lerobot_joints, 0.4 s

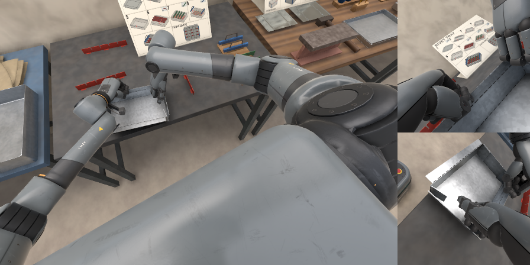R joints 42 39 -52 88 57 -75 -32, 576 -165 859, 1 -46 -89, 23 87 -44, 0, tips 67 95 79, 27 81 104, 6 83 110, -16 79 105. L joints 35 27 -58 72 4 -16 48, 671 16 852, 34 -23 -91, -77 49 -42, 0, tips 37 -66 98, 25 -43 64, 6 -41 64, -13 -38 59. Torso joints 726. Base. Camera 92 -29 1459, 37 -21 -91, -50 -87 0
{"right_j1.pos": 41.6, "right_j2.pos": 39.2, "right_j3.pos": -52.3, "right_j4.pos": 87.7, "right_j5.pos": 57.1, "right_j6.pos": -74.6, "right_j7.pos": -31.9, "right_grip.pos": 0, "right_thumb_x.pos": 66.6, "right_thumb_y.pos": 95.5, "right_thumb_z.pos": 79.1, "right_index_x.pos": 27.3, "right_index_y.pos": 81.1, "right_index_z.pos": 104.2, "right_middle_x.pos": 5.6, "right_middle_y.pos": 83.3, "right_middle_z.pos": 109.8, "right_ring_x.pos": -15.8, "right_ring_y.pos": 79.0, "right_ring_z.pos": 105.2, "left_j1.pos": 34.8, "left_j2.pos": 27.4, "left_j3.pos": -58.1, "left_j4.pos": 71.9, "left_j5.pos": 4.3, "left_j6.pos": -16.2, "left_j7.pos": 47.8, "left_grip.pos": 0, "left_thumb_x.pos": 37.3, "left_thumb_y.pos": -65.6, "left_thumb_z.pos": 98.5, "left_index_x.pos": 24.9, "left_index_y.pos": -43.5, "left_index_z.pos": 64.3, "left_middle_x.pos": 5.6, "left_middle_y.pos": -40.6, "left_middle_z.pos": 64.2, "left_ring_x.pos": -13.0, "left_ring_y.pos": -37.7, "left_ring_z.pos": 59.3, "t1.pos": 725.9, "forward.pos": 0.0, "left.pos": 0.0, "turn_left.pos": 0.0}

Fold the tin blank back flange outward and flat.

{"right_j1.pos": 43.1, "right_j2.pos": 36.7, "right_j3.pos": -54.4, "right_j4.pos": 82.6, "right_j5.pos": 57.5, "right_j6.pos": -75.5, "right_j7.pos": -33.2, "right_grip.pos": 0, "right_thumb_x.pos": 66.2, "right_thumb_y.pos": 95.7, "right_thumb_z.pos": 79.2, "right_index_x.pos": 27.0, "right_index_y.pos": 81.2, "right_index_z.pos": 105.0, "right_middle_x.pos": 5.6, "right_middle_y.pos": 104.1, "right_middle_z.pos": 114.3, "right_ring_x.pos": -16.2, "right_ring_y.pos": 79.0, "right_ring_z.pos": 105.2, "left_j1.pos": 35.9, "left_j2.pos": 24.5, "left_j3.pos": -58.7, "left_j4.pos": 66.1, "left_j5.pos": 4.6, "left_j6.pos": -14.6, "left_j7.pos": 47.1, "left_grip.pos": 0, "left_thumb_x.pos": 36.3, "left_thumb_y.pos": -64.8, "left_thumb_z.pos": 102.4, "left_index_x.pos": 24.9, "left_index_y.pos": -42.5, "left_index_z.pos": 64.7, "left_middle_x.pos": 5.6, "left_middle_y.pos": -40.7, "left_middle_z.pos": 64.1, "left_ring_x.pos": -13.3, "left_ring_y.pos": -37.7, "left_ring_z.pos": 59.3, "t1.pos": 724.0, "forward.pos": 0.0, "left.pos": 0.0, "turn_left.pos": 0.0}
